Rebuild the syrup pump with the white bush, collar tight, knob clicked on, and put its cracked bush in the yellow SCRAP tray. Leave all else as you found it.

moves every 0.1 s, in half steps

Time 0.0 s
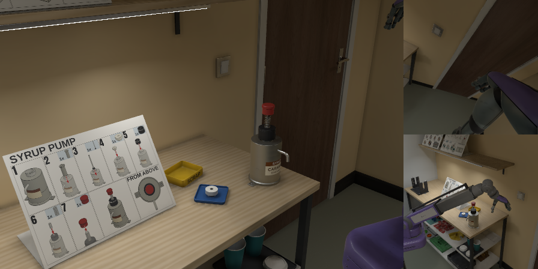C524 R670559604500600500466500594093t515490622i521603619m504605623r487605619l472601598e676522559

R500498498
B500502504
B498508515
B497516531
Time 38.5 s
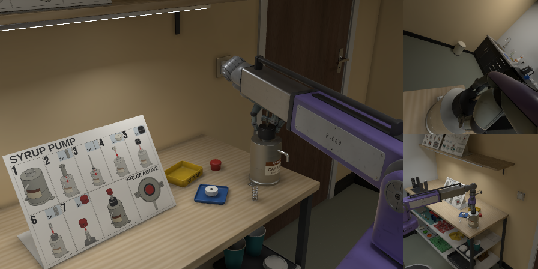C524 R552632559500600500600500500050t516515622i523579623m505580623r492530575l483531566e535583532

R502496498500388500500t502537488r500499496l501499496
R502496498500384500500i498477496r500499496
R502496498502382500500r500499496l501500496
R502496498502384502500t502538487r500499496
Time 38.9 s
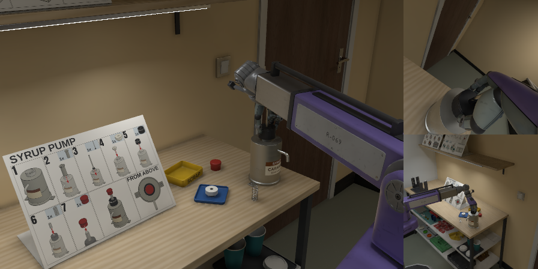C524 R552632559500600499572501570050t516514622i524579623m506579623r492529571l484530562e545583514

R500496496502384502500
R502496496502384502500r500499496l500500497
R502496496502386502500
R502496498502386502500m500478493r500500496
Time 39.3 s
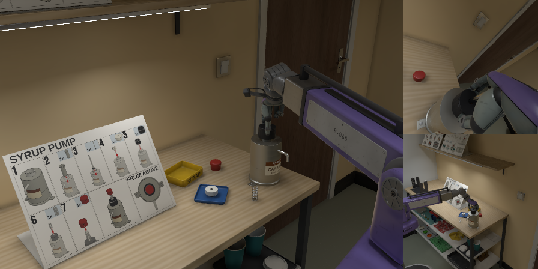C524 R552632559501600499510501599050t516515622i524579623m506580623r492528568l483531558e563583507

R502494498500384502500
R502494498500384502500
R502494498500384504500r500500497
R502494498500382504500
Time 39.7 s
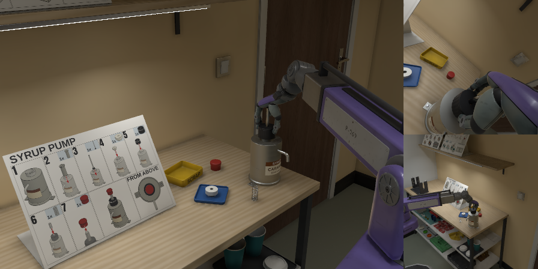C524 R552632559502600500436501577050t515515622i524579623m507580623r492528566l483531557e578583517

R502494498498382502500
R502494498498390502500
R504494500498428502500
hold
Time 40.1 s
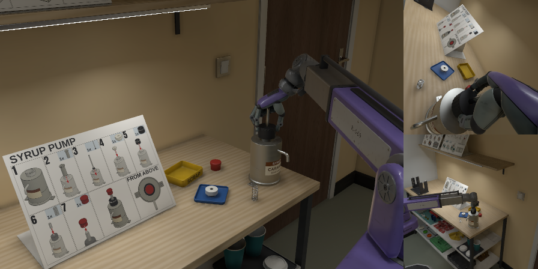C524 R552632559501600501400501509050t516515622i524579623m507580623r492528564l483531557e582583534

R502494498
R502494498498500502500
hold
hold
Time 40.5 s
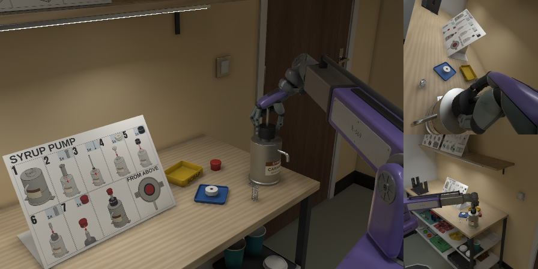C524 R552631559500600500400500506050t515515622i524579623m507580623r492528564l483531557e583583535

R502496498500502500500t501520496i499489499m499489498r500500499
Rt499500500i500499500m500499500r500500501l500500501
R502498498500504502500t500499500i500501500m500501500r499500500l500500499
R502498498500508502500r500500499l501500500
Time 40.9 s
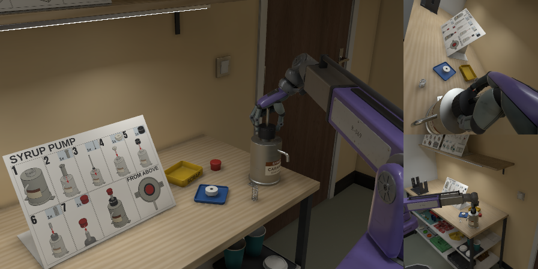C524 R552631559500600500400500507053t515513623i525580623m507581623r492528565l483531557e583583535

R502498498500514500500t501500500i500501500m500501500r500500499l501500500
R502498500500526500500t501499500
R502498500500560500500t501495500i499504500m500504500r500500501l500500501
R502498498500594500500t500494500i499507500m500507500r499501506l500500502
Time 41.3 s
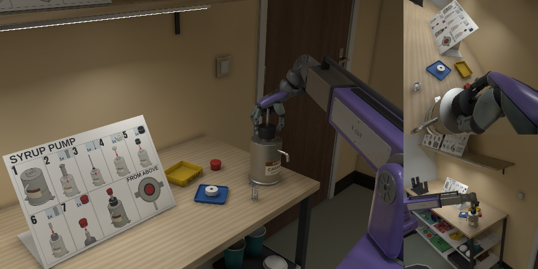C524 R552632559500600500404500528057t516511622i525583623m507583623r492528565l483531556e583583530

R500498496500614500500t499496500i499507500m500505500l499501507
R500498496502618500500t499499500i500502500m500501500r499502509l500500508
R498498498502618500500r500502508l499501510
R498498498502618498500t500501499i500498500r500501503l500501508
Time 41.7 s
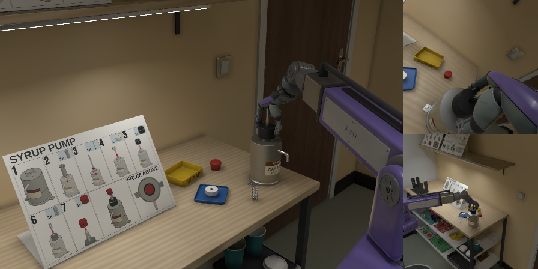C524 R552632558500600499452501588065t515507622i524588623m507588623r491530575l483531565e574583512

R498498500502618498500r500501503
R500498500502618498500t500501500
R500498500502618498500l500501502
R500498500502620498500
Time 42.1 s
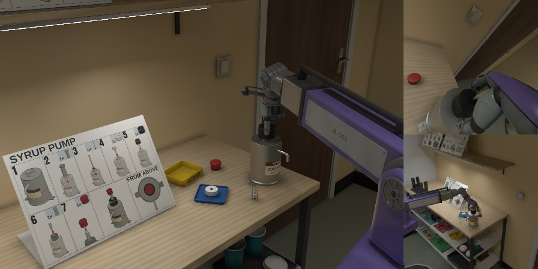C524 R552632558499600499531501595064t515508622i524587623m507587623r491531578l482532570e557583508

R500498500500618496500
R500498500498618496500
R500498500498618498500
R500498500498618498500
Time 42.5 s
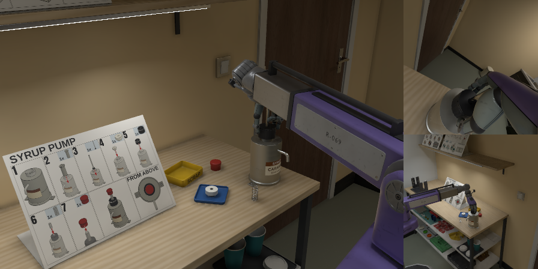C524 R552631558499600500590501544064t515508622i524587623m507587623r491531578l482532570e540583520

R502500500498618498500
R502500500498610498500
R504500500500572500500
R502500500
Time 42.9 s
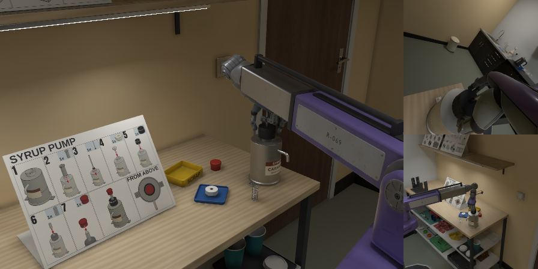C524 R552632559499600502597501476064t515508622i524587623m507587623r491531578l482532570e535583538

R502500498498506500500
hold
hold
Rt500503500i500496500m500497500
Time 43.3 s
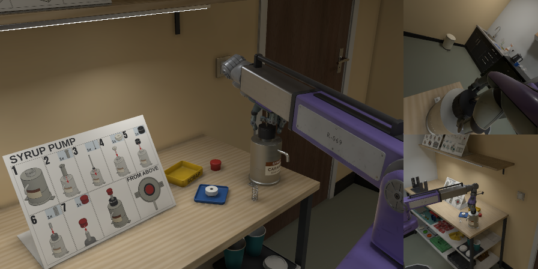C524 R552632559499600501596501473063t515508622i524587623m507587623r491531578l482532570e535583539

R500498498500498500500t500505500i500494500m500495500
R500496498m500495500
R500496498498496500500i500494500m500494500
R502496498498496500500t500499500i500494500m500494500
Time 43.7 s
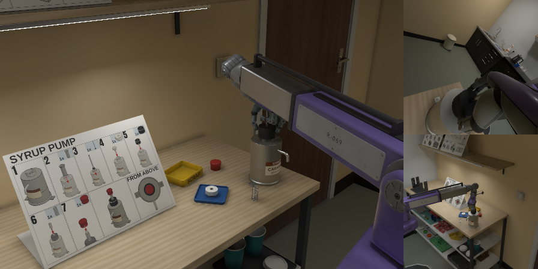C524 R552632559500600500597500475054t515512622i524581623m507581623r491531578l482532570e535583539

R502496498498492500500t500497500i500499500m500497500
R500496498500482500500t501513498i499493500m500493498r500500498l501500499
R498498500500468500500t502529494i498486499m499486496r500499496l501499497
R500498500502436500500t503539488i498479497m499480493l502499496
